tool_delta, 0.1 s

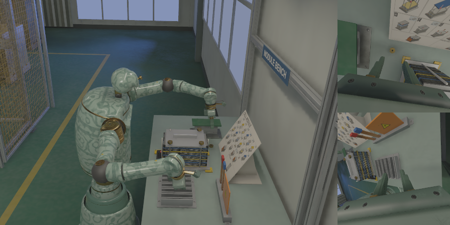R 82 909 1202, 24 81 53, 5 54 -84, 34. L 299 987 1916, 13 99 -1, -6 -1 -100, 50. Base. Camera 1155, 1 43 90, 100 -2 0

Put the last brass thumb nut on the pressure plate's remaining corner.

R500500500 L496499545501501498500 B500500500
